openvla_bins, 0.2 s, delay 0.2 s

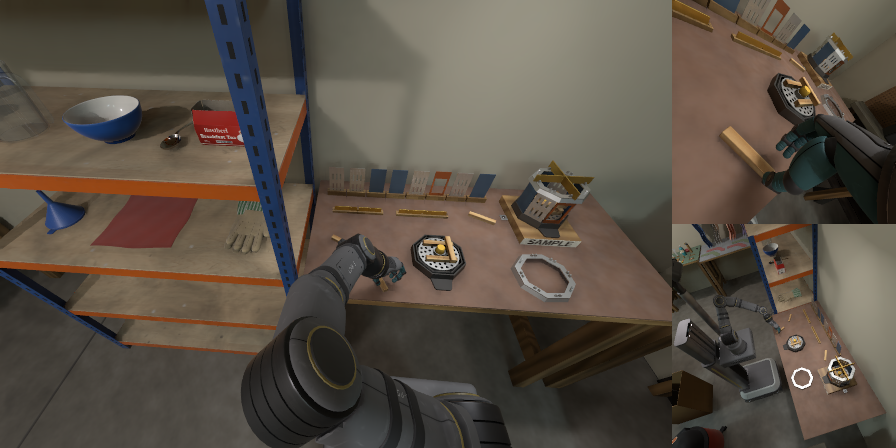R 132 147 718, 0 68 74, 92 -29 26, 31, tips 13 17 104, 18 61 106, 3 60 105. Base. Camera 668, 0 -68 -73

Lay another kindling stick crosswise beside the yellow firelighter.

128 128 128 128 128 128 51 128 130 128 128 125 128 128 126 128 128 128 128
